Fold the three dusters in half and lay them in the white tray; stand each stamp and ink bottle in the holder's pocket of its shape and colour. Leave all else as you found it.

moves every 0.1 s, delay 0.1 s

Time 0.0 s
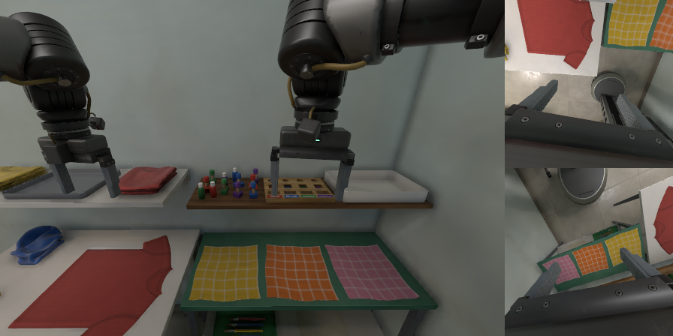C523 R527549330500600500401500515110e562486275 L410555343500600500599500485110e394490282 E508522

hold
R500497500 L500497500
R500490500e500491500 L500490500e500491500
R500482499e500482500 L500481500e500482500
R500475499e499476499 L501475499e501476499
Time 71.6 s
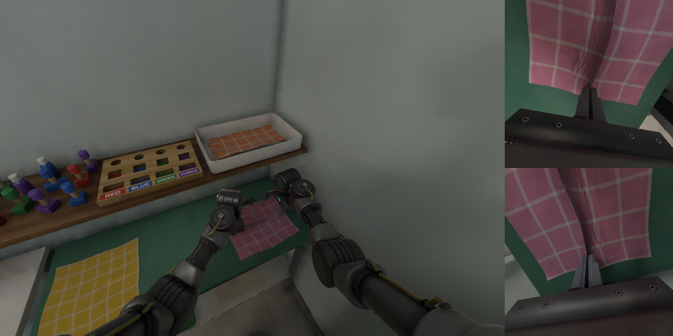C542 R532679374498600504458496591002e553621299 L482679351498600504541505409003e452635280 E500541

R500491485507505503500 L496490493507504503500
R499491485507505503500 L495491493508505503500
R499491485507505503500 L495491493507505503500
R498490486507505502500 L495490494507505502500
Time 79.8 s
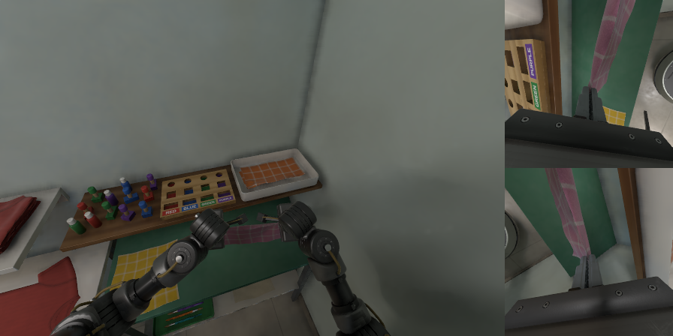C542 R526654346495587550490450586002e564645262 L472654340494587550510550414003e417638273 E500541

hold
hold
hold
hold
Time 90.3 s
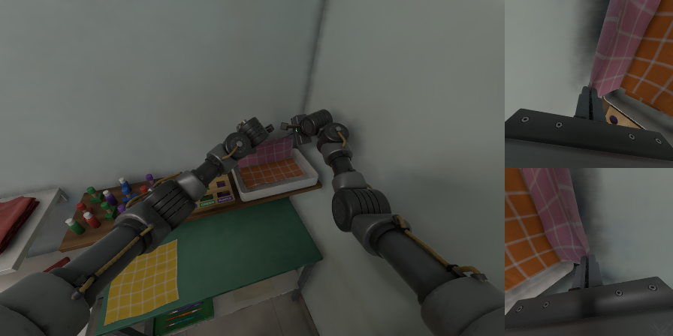C542 R541613430478567571480425563002e564595318 L489614414478567571520574436003e451592318 E500541

R499502502499500500500 L499502502
R499505505498500500500 L499504505499500500500
R499507505498500499500 L499507505
R500509502498500499500 L500508502498500499500
R501508496498500499500 L501508496
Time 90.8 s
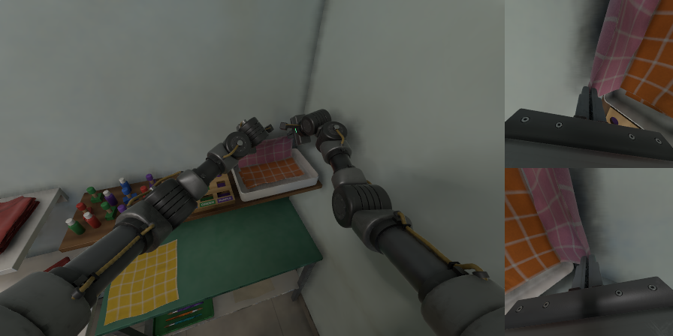C542 R541615432478568570480427565002e564592319 L489615415478568570520574435003e452591318 E500541

R503506490 L503506490499500499500
R505505485499500500500 L504506485499500500500
R505506483499500500500 L505505483498500500500
R505507484498500499500e505516492 L505506484
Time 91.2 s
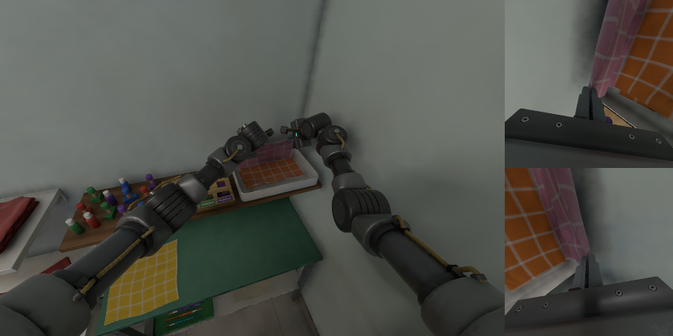C542 R542618429479570568479428566002e564596317 L490618412478569569521572434003e451594316 E500541

R504508485498500499500 L504508486498500499500
R504508488497500499500 L504509488497500499500
R503510488497500500500 L504510488497500499500
R503510489496500499500 L504510488497500499500
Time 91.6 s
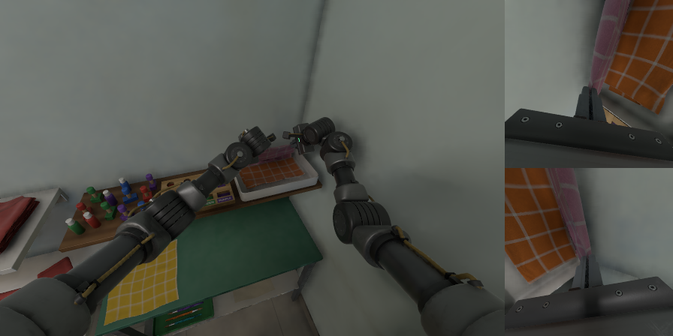C542 R544621423479572567478430569002e565602314 L491621406479572567522570432003e450598314 E500541

R503511488496500499500 L503511488496500499500
R503511489496500499500 L504511489496500499500
R503512489496500499500 L503510489496500499500
R504511489496500499500 L503511489496500499500
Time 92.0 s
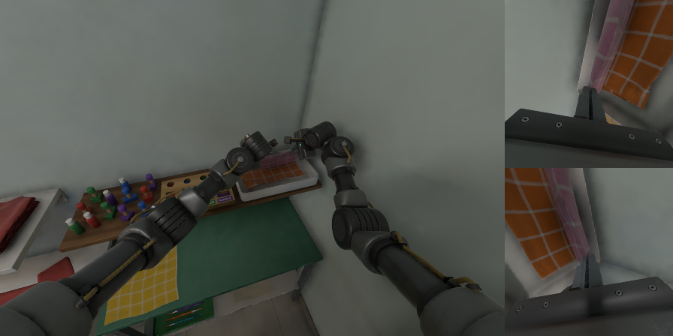C542 R545626418480575563478434572002e565606312 L493626401480575563522566428003e451602313 E500541

R504511489496500499500 L503511489496500499500
R503511489497500499500 L503511489497500499500
R503511489497500498500 L503511489497500499500
R503511489497500498500 L503511490497500499500
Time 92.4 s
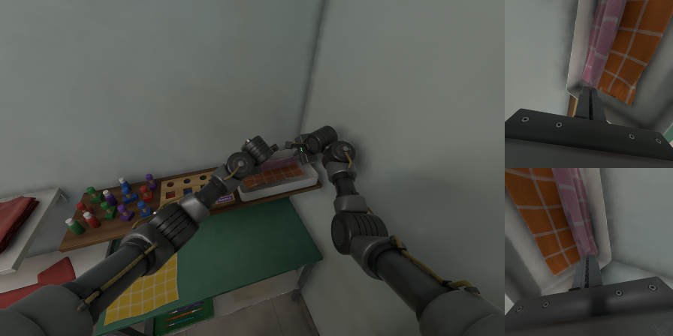C542 R547630413481579559477438575002e565609309 L495630397481579559523562425003e452605310 E500541

R503510490497500499500 L503511490497500499500
R503511490496500499500 L503512489496500499500
R503512490496500499500 L504512489496500499500
R504511490496500499500 L504510490497500499500
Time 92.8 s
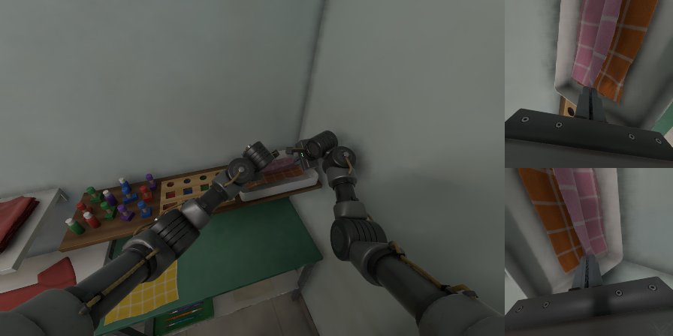C542 R548635409483582555476442578002e564612307 L496635393482581555524558422003e453608308 E500541

R503511490497500499500 L503511490497500499500
R503511489497500499500 L503511490496500498500
R503512489497500499500 L503511490496500498500
R503510491497500499500 L502510491497500499500
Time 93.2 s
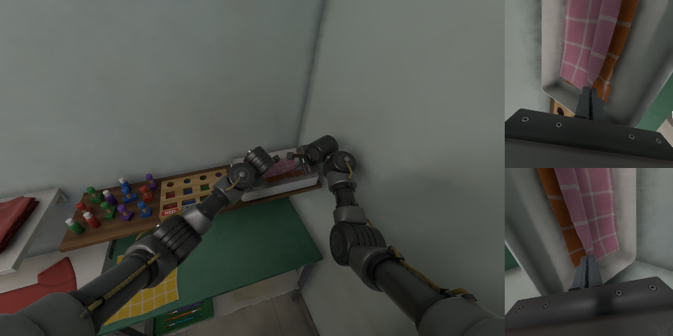C542 R549640405484585551475447581002e564615305 L497640388484584551525554419003e454611306 E500541

R502508493497500499500 L502509493498500500500
R501506495 L502506495498500500500
R501504497499500500500 L501504496
R500502498
